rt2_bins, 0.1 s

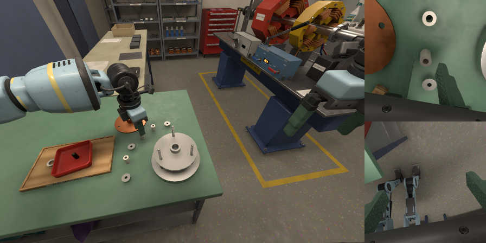R 376 -300 232, -1 0 -100, 0 -100 0, 110. L 547 151 57, 0 0 -100, -80 -59 0, 32. Base. Camera 189 -3 449, 71 -2 -70, -3 -100 0

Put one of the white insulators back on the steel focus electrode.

0 128 128 128 128 128 128 0 128 128 125 128 128 128 180 128 128 128
